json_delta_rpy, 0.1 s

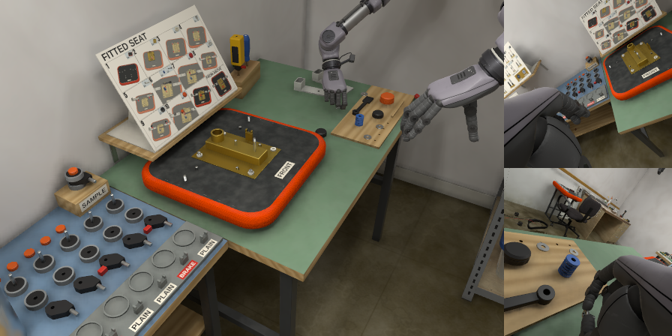R 184 -328 22, 2 16 -99, 42 89 16, 0, tips 15 36 108, 22 55 110, 5 44 68, -12 41 61, -27 39 55. L 475 324 399, 6 6 -100, -74 67 0, 96, tips 15 12 123, 26 -105 124, 5 -106 125, -16 -106 122, -40 -102 103. Base. Camera 1106 805 893, -35 -70 -62, -88 47 -3

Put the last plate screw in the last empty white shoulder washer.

{"right": {"position": {"x": -1.5, "y": -3.0, "z": 4.7}, "rotation": {"roll": -0.3, "pitch": -0.1, "yaw": -3.6}, "grip": 0.01}}
